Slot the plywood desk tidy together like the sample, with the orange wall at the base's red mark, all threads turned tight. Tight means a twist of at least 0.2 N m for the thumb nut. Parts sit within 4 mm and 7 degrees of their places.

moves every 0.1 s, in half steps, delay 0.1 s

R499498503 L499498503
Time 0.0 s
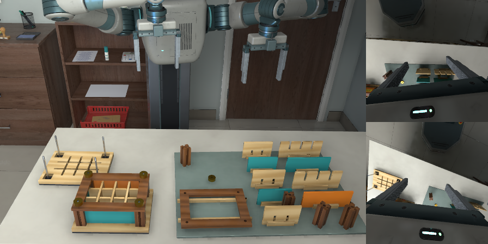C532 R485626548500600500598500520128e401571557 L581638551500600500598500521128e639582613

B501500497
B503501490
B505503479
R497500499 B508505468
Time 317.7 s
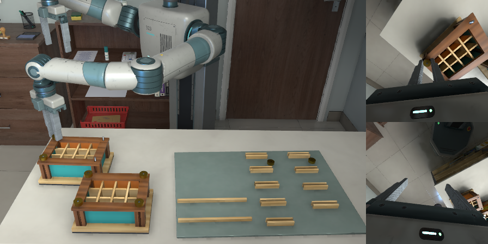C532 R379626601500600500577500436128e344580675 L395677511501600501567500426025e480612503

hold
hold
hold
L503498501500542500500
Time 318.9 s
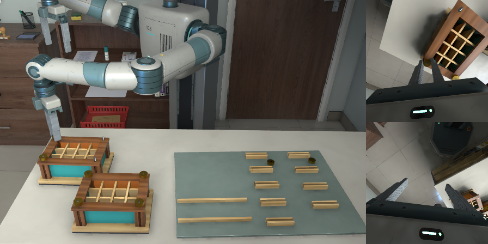C532 R379626601500600500577500436128e344580675 L395677511500600501560500420035e480612503

hold
hold
L503494501
L507474500
L516454500
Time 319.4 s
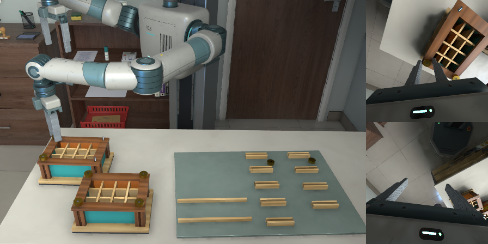C532 R379626601500600500577500436128e344580675 L395677511501600501560500420035e480611503

L555454497500496500500
L596472496500492500500
L628490495500488500500
L638496496501484502509
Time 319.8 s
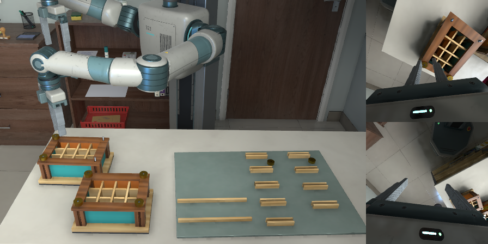C532 R379626601501600500577500436128e344580675 L405670510500600500562500421035e492609496

L638498496502480499500
L638500496502478499500
L638500496501476497500
L638500496502476499500
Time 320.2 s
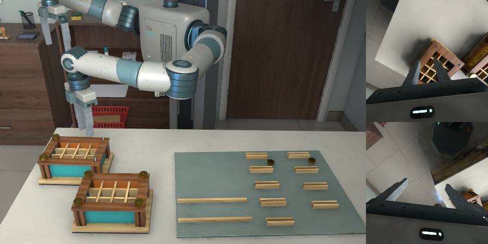C532 R379626601501600500577500436128e344580675 L432670509499600500572500431044e515609488

L639500497502476499500
L640500495502474499500e629502489
L638500496501474497500e631500495
L638498496501472497500e633496503
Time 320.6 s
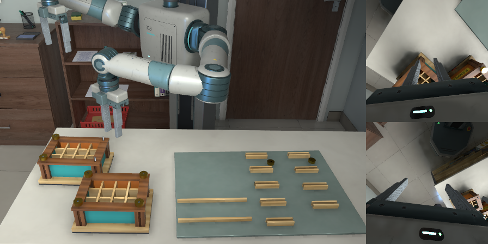C532 R379626601500600500577500436128e344580675 L453670508499600500581500441044e538610486

L637500498501472497500
L638500496502472499500
L638498496502472499500
L638498496502474499500
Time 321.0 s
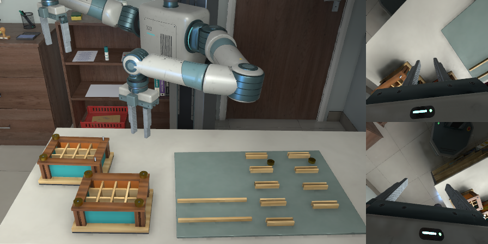C532 R379626600500600500577500436128e344580675 L480670507499600500590501457044e563610489

L636498497499474498500
L633500496499474498500
L633500496501472497500
L634498498502474499500
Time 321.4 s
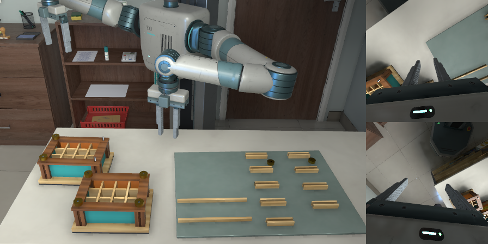C532 R379626600500600500577500436128e344580675 L504670505500600500596500473044e589611498

L636498497502474499500
L636498497499476498500
L636500497499476498500
L633500496499476498500
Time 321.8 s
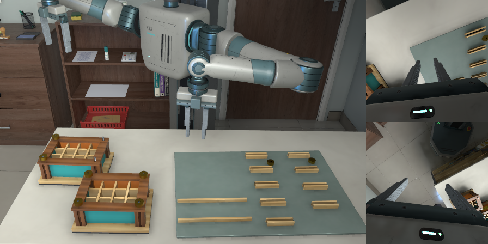C532 R379626600500600500577500436128e344580675 L525670505500600500599500486044e612613515

L633504496499478498500
L633508496499478498500e590510616
Re499504498 L632516497499480498500e579514618
L632522497500480500500e567512618
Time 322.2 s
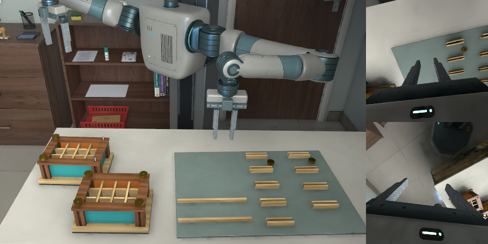C532 R379626600500600500577500436128e344581675 L552672503500600499600500501044e630614537

Re497500499 L630530498500480500500e558508614
L630536498501480497500e547504607
L623542498499480498500e538504601
L616546497499480498500e527504587
